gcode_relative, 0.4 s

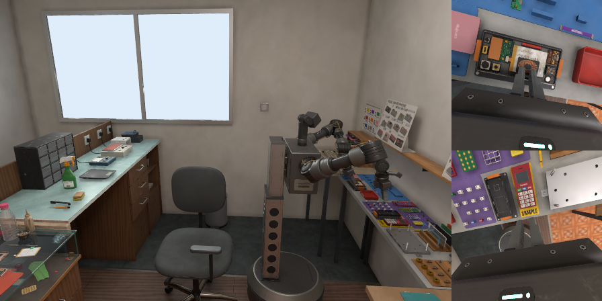R 476 -299 1014, 25 0 -97, 0 -100 -1, 13. L 503 236 892, 50 -1 -87, -1 -100 0, 10. Base. Camera -318 -1877 1754, -7 96 -29, 100 7 0

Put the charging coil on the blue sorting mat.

T2 G91 G1 X0.1 Y0.0 Z5.6 A0.0 B0.0 C0.0 S6.2
